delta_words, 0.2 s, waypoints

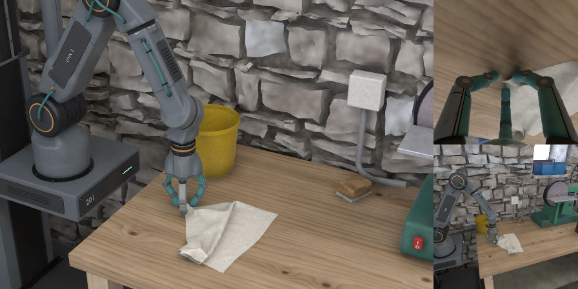R -78 951 1450, 0 100 0, 85 0 -53, 30, tips 0 -23 147, 20 11 147, -20 12 146. Camera 969, 0 48 88, 100 0 0

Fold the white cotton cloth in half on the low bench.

R right 0 close 6t500505500i496497500m504498500
